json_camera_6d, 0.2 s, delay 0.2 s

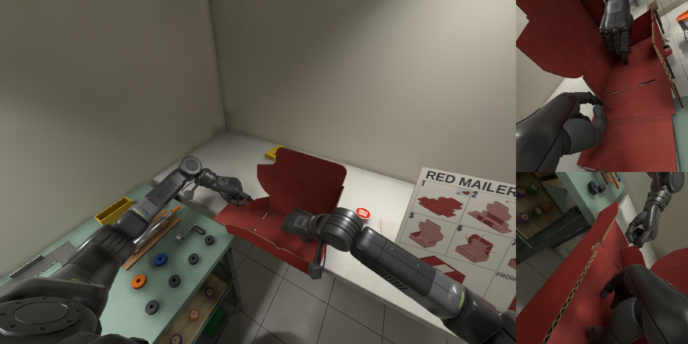R 122 201 618, 20 52 83, -85 -33 41, 30, tips 14 15 125, 15 77 125, 6 43 74, -10 40 66, -22 39 59. L -73 125 726, 29 76 59, -96 21 20, 0, tips 32 -78 94, 28 -111 121, 6 -40 64, -10 -37 59, -22 -37 54. Base. Head 22 38. Camera 1391, -1 -77 -64
{"right": {"position": [0.122, 0.201, 0.618], "rotation": [-0.483, 0.791, -0.375, -0.853, -0.329, 0.406], "gripper": 0.030, "thumb": [0.014, 0.015, 0.125], "index": [0.015, 0.077, 0.125], "middle": [0.006, 0.043, 0.074], "ring": [-0.010, 0.040, 0.066], "little": [-0.022, 0.039, 0.059]}, "left": {"position": [-0.073, 0.125, 0.726], "rotation": [-0.028, 0.619, -0.785, -0.955, 0.215, 0.203], "gripper": 0.000, "thumb": [0.032, -0.078, 0.094], "index": [0.028, -0.111, 0.121], "middle": [0.006, -0.040, 0.064], "ring": [-0.010, -0.037, 0.059], "little": [-0.022, -0.037, 0.054]}, "base": [0.000, 0.000, 0.000], "head": [0.386, 0.661]}

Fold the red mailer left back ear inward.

{"right": {"position": [0.123, 0.210, 0.624], "rotation": [-0.484, 0.785, -0.386, -0.854, -0.329, 0.402], "gripper": 0.026, "thumb": [0.019, 0.021, 0.125], "index": [0.016, 0.081, 0.126], "middle": [0.006, 0.044, 0.074], "ring": [-0.010, 0.041, 0.065], "little": [-0.021, 0.039, 0.058]}, "left": {"position": [-0.042, 0.159, 0.690], "rotation": [0.072, 0.692, -0.719, -0.944, 0.279, 0.174], "gripper": 0.000, "thumb": [0.032, -0.078, 0.094], "index": [0.029, -0.110, 0.121], "middle": [0.006, -0.040, 0.064], "ring": [-0.010, -0.037, 0.059], "little": [-0.022, -0.037, 0.054]}, "base": [0.000, 0.000, 0.000], "head": [0.386, 0.660]}
